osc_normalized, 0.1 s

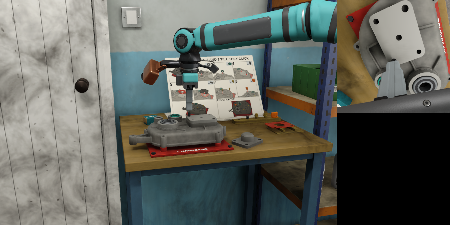R 727 192 121, 0 0 -100, -83 55 0, 0. Camera -39 819 360, 79 -56 -25, -58 -81 -2

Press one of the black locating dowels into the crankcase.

[0.000, 0.000, -0.024, 0.000, 0.000, 0.000, 0.99]
